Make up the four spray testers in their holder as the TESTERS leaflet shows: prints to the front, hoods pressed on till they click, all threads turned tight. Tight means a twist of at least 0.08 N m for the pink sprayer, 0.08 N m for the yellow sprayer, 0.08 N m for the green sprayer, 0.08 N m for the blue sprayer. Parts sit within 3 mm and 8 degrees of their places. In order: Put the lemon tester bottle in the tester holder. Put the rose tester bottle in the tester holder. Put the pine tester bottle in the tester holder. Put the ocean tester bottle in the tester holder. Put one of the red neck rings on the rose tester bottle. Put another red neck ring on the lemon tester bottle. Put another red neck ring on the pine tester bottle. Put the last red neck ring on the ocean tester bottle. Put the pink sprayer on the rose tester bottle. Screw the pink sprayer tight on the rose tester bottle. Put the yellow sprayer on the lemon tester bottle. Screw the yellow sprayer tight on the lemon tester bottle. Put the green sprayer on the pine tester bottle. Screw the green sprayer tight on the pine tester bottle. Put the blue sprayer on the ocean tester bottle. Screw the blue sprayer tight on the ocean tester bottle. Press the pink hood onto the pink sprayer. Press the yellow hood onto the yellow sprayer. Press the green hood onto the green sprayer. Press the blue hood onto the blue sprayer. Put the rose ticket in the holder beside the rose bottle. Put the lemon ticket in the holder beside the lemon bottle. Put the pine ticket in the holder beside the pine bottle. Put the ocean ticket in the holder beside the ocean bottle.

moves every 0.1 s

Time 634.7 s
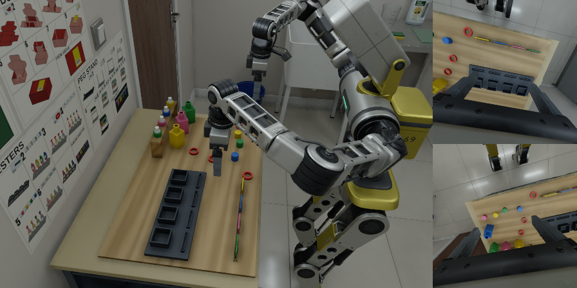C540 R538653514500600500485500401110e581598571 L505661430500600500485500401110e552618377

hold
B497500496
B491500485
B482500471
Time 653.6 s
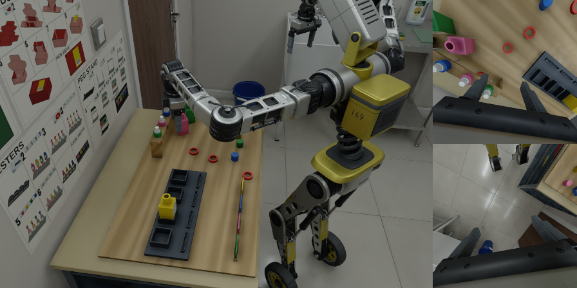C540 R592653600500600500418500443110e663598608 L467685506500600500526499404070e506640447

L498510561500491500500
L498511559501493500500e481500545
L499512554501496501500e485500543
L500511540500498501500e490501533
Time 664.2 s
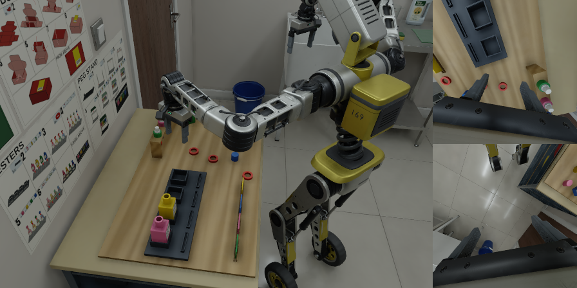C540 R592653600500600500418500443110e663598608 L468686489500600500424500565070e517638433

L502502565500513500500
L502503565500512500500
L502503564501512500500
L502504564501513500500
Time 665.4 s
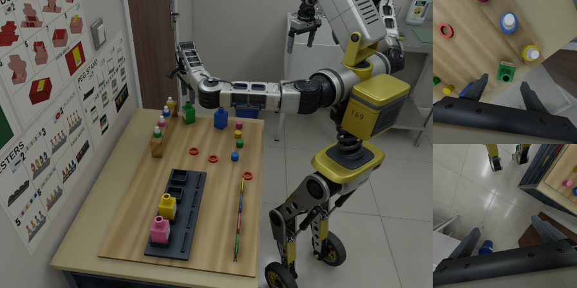C540 R592653600500600500418500443110e663598608 L473692559500600500453500588070e497643491

L500502504
hold
L500501500
hold
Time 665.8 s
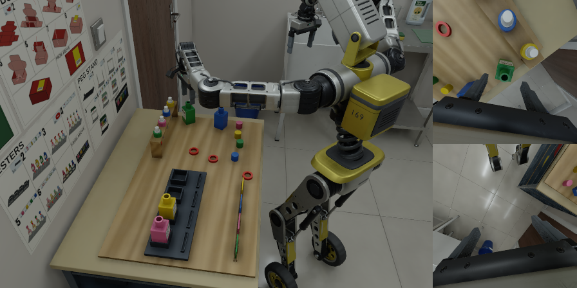C540 R592653600500600500418500443110e663598608 L473693560499600500453500588070e497643492

hold
hold
L500512499
L499524499500499499500
L499531499
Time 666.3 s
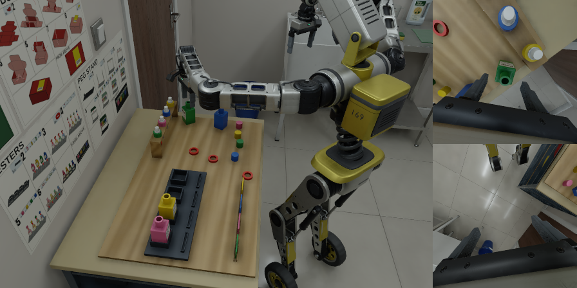C540 R592653600500600500418500443110e663598608 L473698559500600500453500588070e498645491

L500530500500500500500
L500525500
L500519500
L500511500
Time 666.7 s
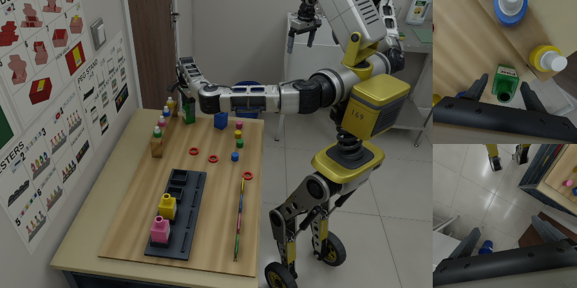C540 R592653600500600500418500443110e663598608 L473709559500600500452500588070e498650492

hold
hold
L500500500500500500469
L500500500
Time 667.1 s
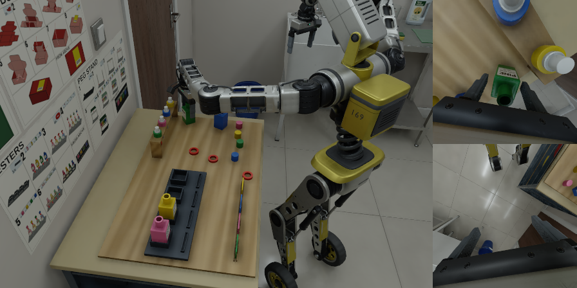C540 R592653600500600500418500443110e663598608 L473710559500600500453500588065e498650492

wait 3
L500500500500500500491
hold
hold
L500490491500497500500
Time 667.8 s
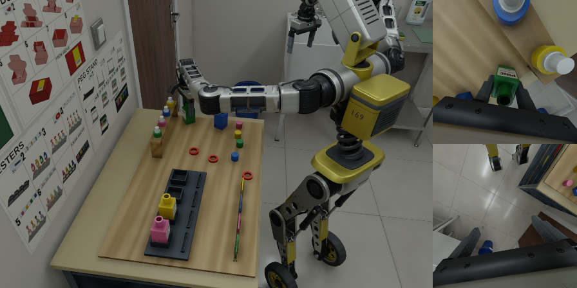C540 R592653600500600500418500443110e663598608 L473710559500600500452500588044e498650492

L500482479500491500500
L499481462500477500500e499489463
L499485448500464500500e502487451
L500488441500458499500
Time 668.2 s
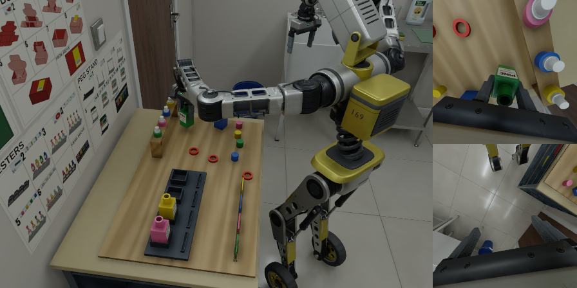C540 R591653600500600500418500443110e663598608 L472702541500600500422500562043e498646476

L500490440500457499500
L500492439500456500500
L500493439500456500500
L499493439500456499500
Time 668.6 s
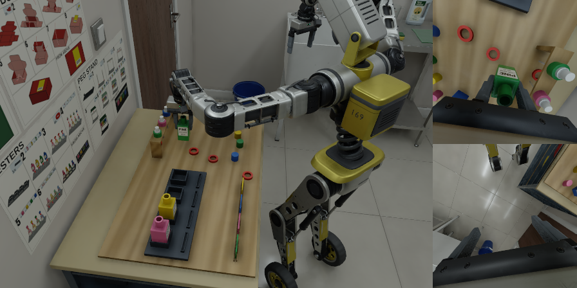C540 R592653600500600500418500443110e663598608 L471699514500600501400500501043e504642453

L499493440500456499500
L499495439499456500500
L500495439499456500500
L500495439500456500500e530493468
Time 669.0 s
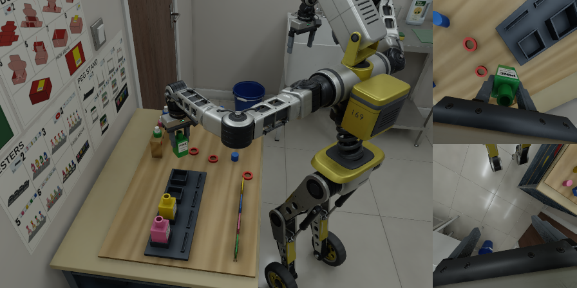C540 R592653600500600500418500443110e663598608 L470697487500600500421500438043e515637435

L500496439500456499500
L499497440500456499500
L499498440499458500500
L499499442499468500500
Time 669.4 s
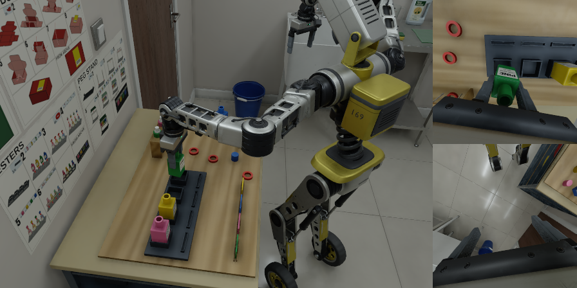C540 R592653600500600500418500443110e663598608 L468696461500600500474500404043e528634423

L500500447500479500500
L500503460500489500500
L500505473e509502495
L499505487
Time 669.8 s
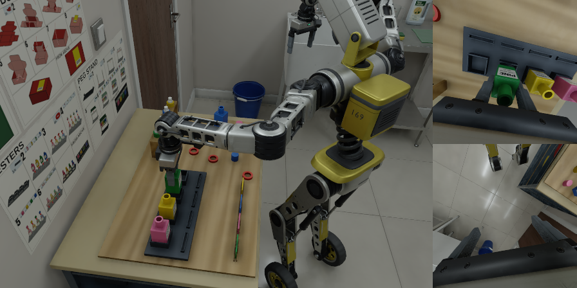C540 R592653600500600500418500443110e663598608 L468697445500600500488500401043e534633419

L500505496
hold
hold
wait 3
L500501501
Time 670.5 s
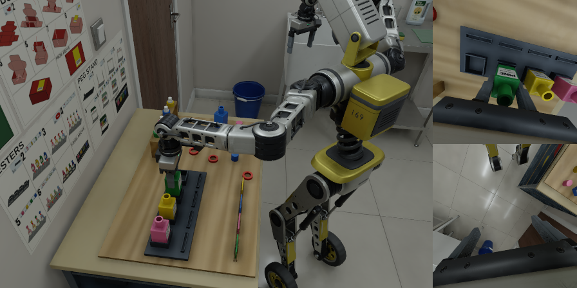C540 R592653600500600500418500443110e663598608 L468698445500600500487500401043e535634419

L500503500
L500505500
L500505500
L500504500
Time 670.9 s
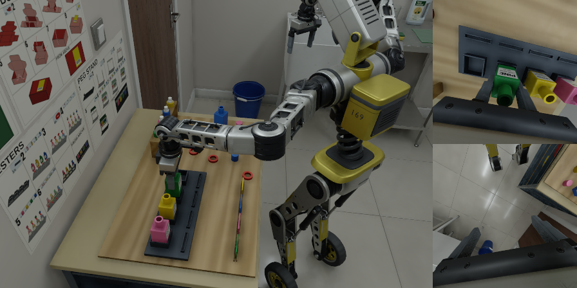C540 R591653600500600500418500443110e663598608 L468700445500600500487500401043e534634419

L500504500
L500505500
L500505500
L500505500
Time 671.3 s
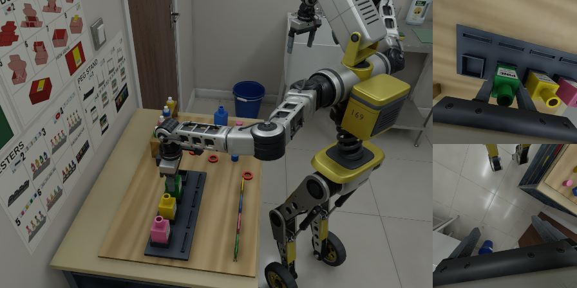C540 R591653600500600500418500443110e663598608 L468703445500600500487500401043e534634419

L500505500
L500505500
L500504500
L500504501
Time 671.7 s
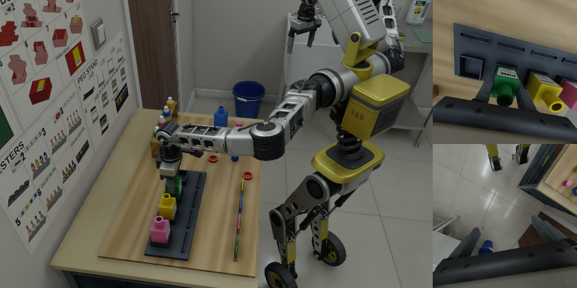C540 R591653600500600500418500443110e663598608 L468705445500600500487500401043e534634420

L500505501
L500504500
hold
hold
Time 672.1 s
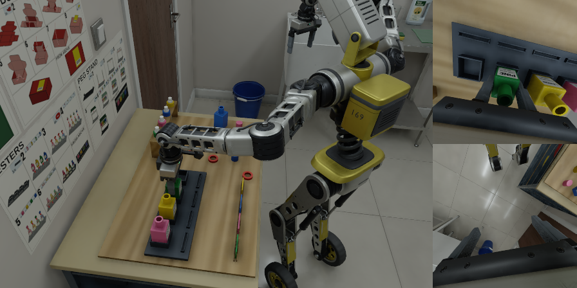C540 R592653600500600500418500443110e663598608 L468706445500600500487500401044e533634420

L500500500500500500520
hold
hold
hold
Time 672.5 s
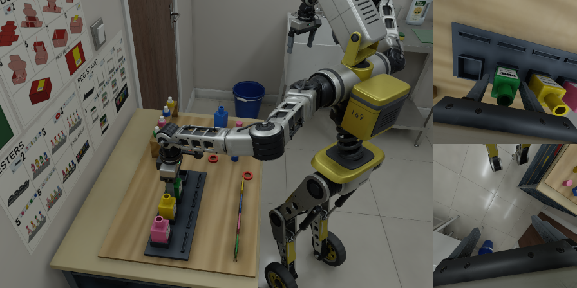C540 R592653600500600500418500443110e663598608 L468706445500600500487500401064e533634420

L500492500
L500477500
L502462502
L503452508500501500500e505495498
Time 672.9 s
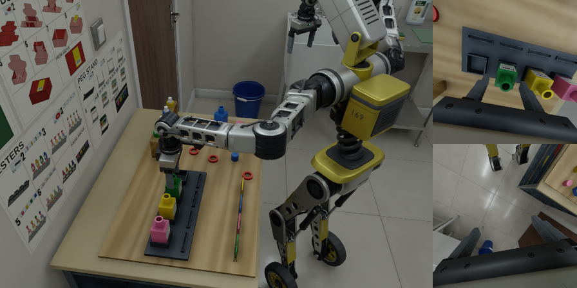C540 R592653600500600500418500443110e663598608 L468694446500600500487500401064e535633419

L507454521500503500500e500499500
L513467539500505500500
L518481553500507500500
L520490558500508500500
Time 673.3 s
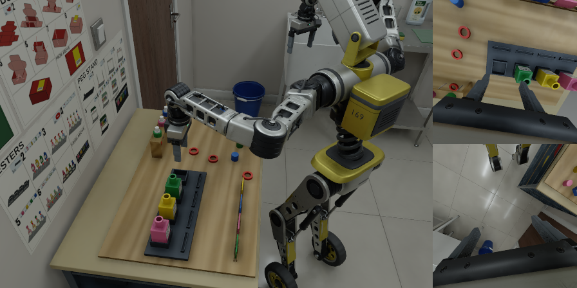C540 R592653600500600500418500443110e663598608 L475681464499600500479500402064e534632420

L520496559500508499503
L520499558500508499500
L520502558500508500500
L520504559500507500500
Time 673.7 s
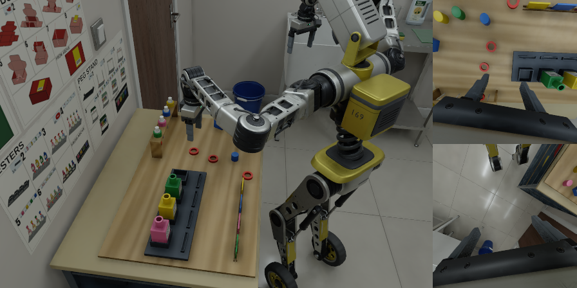C540 R592653600500600500418500443110e663598608 L485681489499600499467499406067e524633427

L520505559501507500500
L520505558501507500500
L520507558500508499503
L520508558500508499500
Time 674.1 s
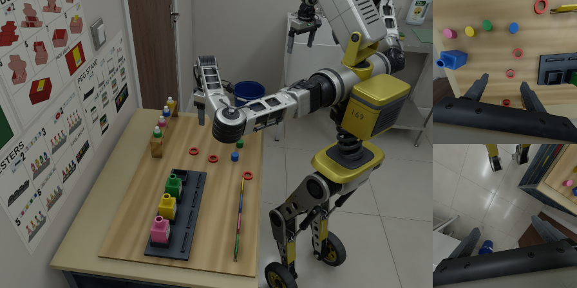C540 R592653600500600500418500443110e663598608 L494684514500600499457499410070e510638442

L519509558501507500500
L519510557501507500500e475512551
L519511556501507500500e480510554
L518512554501505500500e486513553
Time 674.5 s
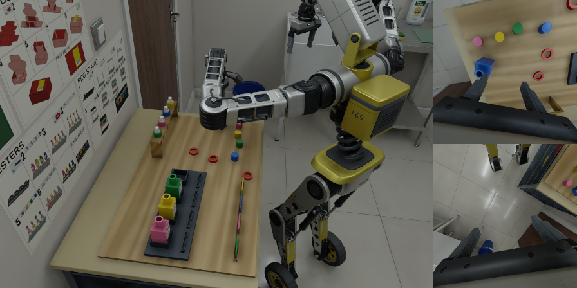C540 R592653600500600500418500443110e663598608 L503689539500600500448500415070e499644465

L516512544500503500500e491511545
L511511530
L505507518
L502504509
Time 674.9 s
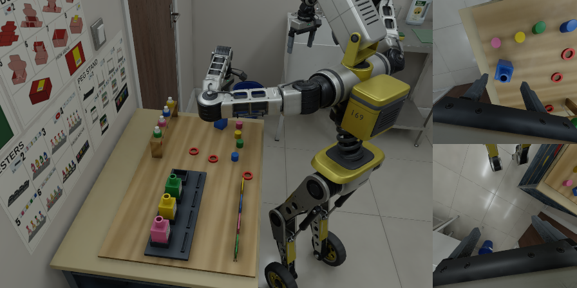C540 R592653600500600500418500443110e663598608 L508692551500600499446499416070e497648480

L501503503
hold
L500501500
hold
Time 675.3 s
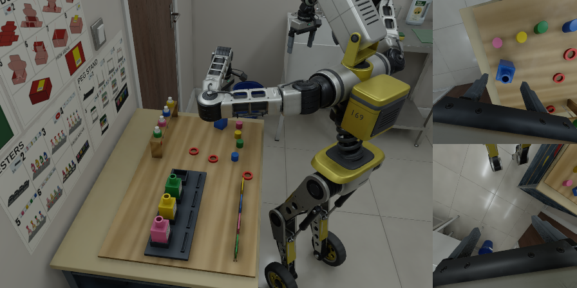C540 R592653600500600500418500443110e663598608 L508693551500600500446500416070e497648481

hold
hold
L500511499500501500500
L499524499500502500500
L499530499500502500500
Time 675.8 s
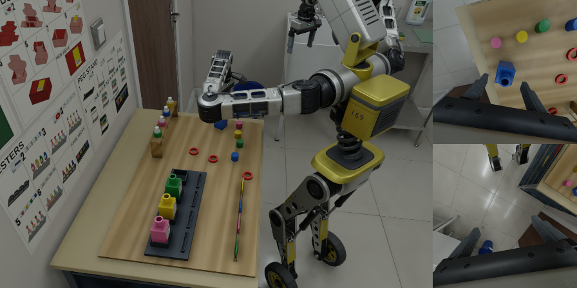C540 R592653600500600500418500443110e663598608 L508698551500600500445500416070e498650480

L500529500
L500525500
L500519500
L500510500
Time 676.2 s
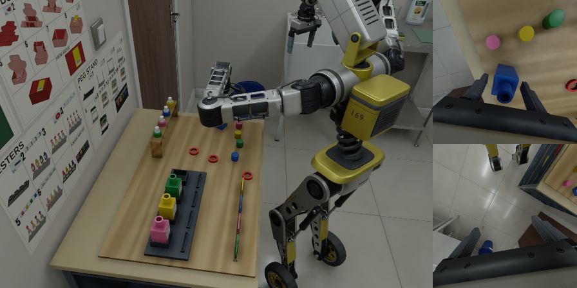C540 R592653600500600500418500443110e663598608 L508709551500600500445500417070e498654479

hold
hold
L500500500501500500469
hold
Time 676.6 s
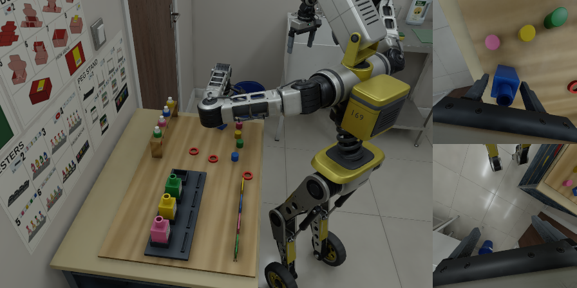C540 R592653600500600500418500443110e663598608 L508710551500600500444500417052e498654479

L500500500500500500500
hold
hold
hold
L496492490500503500490
